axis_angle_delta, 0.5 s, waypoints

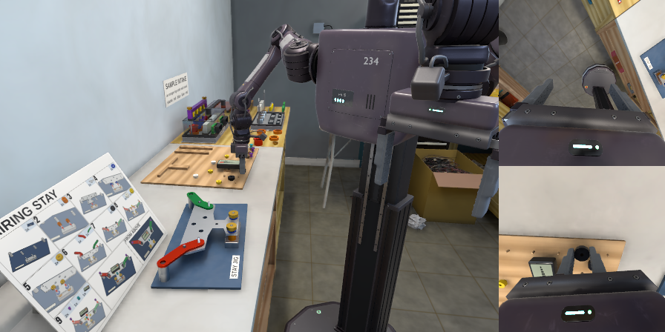R 72 -515 906, 0 0 -100, 69 72 0, 28. L 460 302 1248, 0 0 -100, 0 -100 0, 110. Base. Camera 880 429 1441, -62 -69 -39, -74 67 -2

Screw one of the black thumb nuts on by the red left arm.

right position: 9.0 4.0 4.0; rotation: 0.01 0.01 1.00 17.3; gripper: 0.0
left position: 0.0 0.1 0.0; rotation: -0.85 -0.53 0.01 0.1
base: 0.0 0.0 0.0
